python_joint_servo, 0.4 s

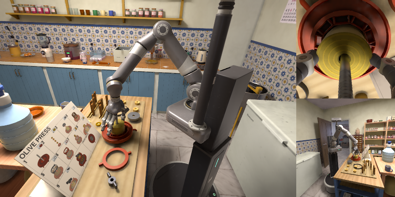R joints -17 37 41 114 -49 48 -39, 376 384 117, 0 2 -100, -27 96 2, 84, tips 0 -57 176, 30 100 174, 0 50 178, -30 95 176. Torso joints 809. Base. Camera -355 738 758, 66 -56 -49, -63 -77 3
arm.servo_j([-0.297, 0.653, 0.707, 1.983, -0.847, 0.834, -0.675])
arm.gripper.move(0.084)
arm.move_thumb(0.000, -0.057, 0.176)
arm.move_index(0.030, 0.100, 0.174)
arm.move_middle(0.000, 0.050, 0.178)
arm.move_ring(-0.030, 0.095, 0.176)
torso.move(0.809)
base.move(0.000, 0.000, 0.000)

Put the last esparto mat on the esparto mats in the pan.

arm.servo_j([-0.290, 0.641, 0.717, 1.982, -0.839, 0.848, -0.687])
arm.gripper.move(0.092)
arm.move_thumb(0.000, -0.062, 0.176)
arm.move_middle(0.000, 0.055, 0.178)
arm.move_ring(-0.030, 0.096, 0.176)
